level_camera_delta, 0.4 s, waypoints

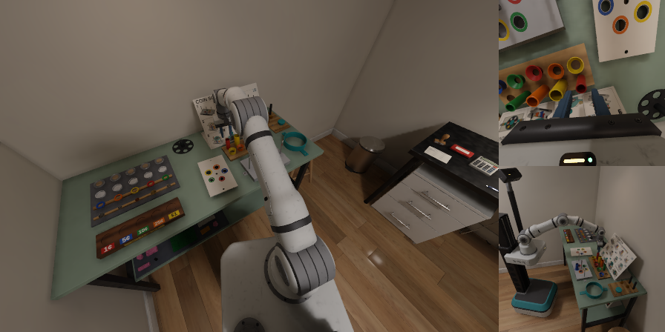R -131 620 744, 0 100 0, -94 0 -35, 37. Base. Camera 748, 0 77 63, 100 0 0

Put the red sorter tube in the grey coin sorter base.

R501549503500500500500
